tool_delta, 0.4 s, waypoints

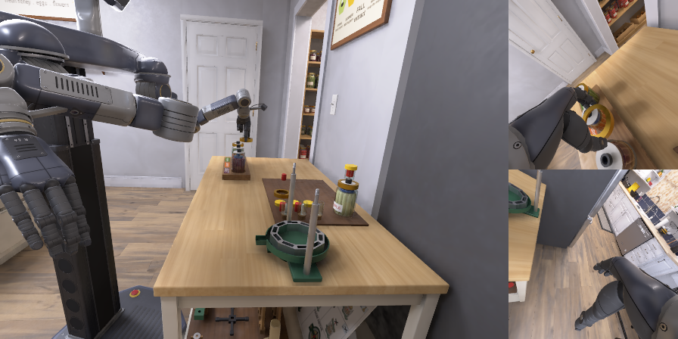R -280 197 315, 0 100 0, 87 0 -49, 96, tips 15 -12 123, 21 106 124, 4 106 125, -13 107 122, -28 104 102. L -33 204 1296, 1 100 0, -1 0 -100, 63, tips 15 -6 125, 24 -84 126, 6 -85 125, -10 -43 56, -22 -42 51. Base. Camera 406, 1 28 96, 100 -5 0

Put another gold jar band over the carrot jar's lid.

R500500500t500500500 L457445529500499462485t503457491i497523497m499522495r500500500l501501501 B500500500
